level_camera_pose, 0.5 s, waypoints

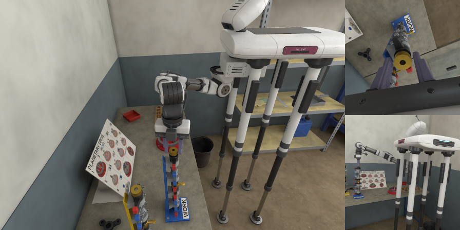R -11 458 482, -1 100 -1, 99 0 -13, 39. Base. Camera 845, -2 54 84, 100 3 0
R497615371499600499599500487039 B500500500

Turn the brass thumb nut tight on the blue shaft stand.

R497615370499600500549500413000
